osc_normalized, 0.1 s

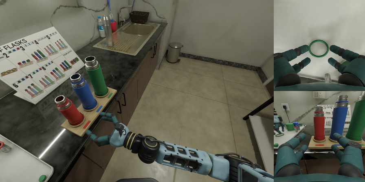R 339 153 937, 43 90 0, 90 -43 0, 69, tips 19 -42 131, 19 43 132, -19 42 131, -19 -43 132. L 154 513 870, 0 0 -100, 11 99 0, 45, tips 19 31 114, 19 -30 114, -19 -30 114, -19 30 115. Base. Camera 130 -1 1366, 68 -2 -73, -3 -100 0

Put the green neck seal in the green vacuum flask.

[0.000, 0.000, 0.000, 0.000, 0.000, 0.000, -0.23, 0.000, 0.000, 0.000, 0.000, 0.000, 0.000, 0.000, 0.000, 0.000, 0.000, 0.000, 0.000, -0.005, -0.008, -0.042, -0.002, -0.002, 0.013, 0.20, 0.000, 0.000, 0.000, 0.000, 0.000, 0.000, 0.000, 0.000, 0.000, 0.000, 0.000, 0.000, 0.000, 0.000, 0.000]
